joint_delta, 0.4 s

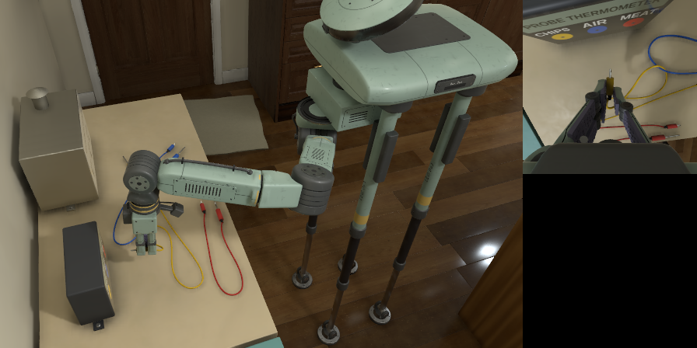R joints -65 109 82 84 -108 -93 -10, 768 185 963, 10 -3 -99, -20 -98 1, 11. Torso joints 597. Base. Camera 780 910 1859, -28 -67 -69, -93 36 3

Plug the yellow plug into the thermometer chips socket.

R510475545419537520490489 B500500500
